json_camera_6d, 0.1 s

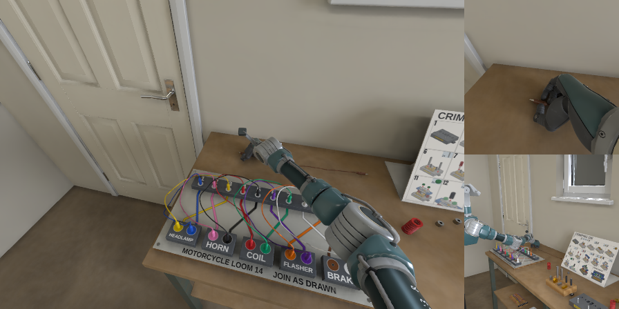R 50 1 842, -50 45 74, 41 -64 66, 4, tips 18 32 105, 19 59 106, 7 44 72, -10 40 64, -21 39 58. Base. Camera 1430, 0 -72 -69
{"arm": {"position": [0.050, 0.001, 0.842], "rotation": [-0.769, -0.626, -0.133, 0.405, -0.637, 0.656], "gripper": 0.004, "thumb": [0.018, 0.032, 0.105], "index": [0.019, 0.059, 0.106], "middle": [0.007, 0.044, 0.072], "ring": [-0.010, 0.040, 0.064], "little": [-0.021, 0.039, 0.058]}, "base": [0.000, 0.000, 0.000]}

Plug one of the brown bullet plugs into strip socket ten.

{"arm": {"position": [0.050, 0.003, 0.843], "rotation": [-0.767, -0.627, -0.133, 0.405, -0.635, 0.658], "gripper": 0.000, "thumb": [0.019, 0.041, 0.102], "index": [0.021, 0.050, 0.103], "middle": [0.007, 0.044, 0.069], "ring": [-0.010, 0.040, 0.061], "little": [-0.020, 0.039, 0.055]}, "base": [0.000, 0.000, 0.000]}
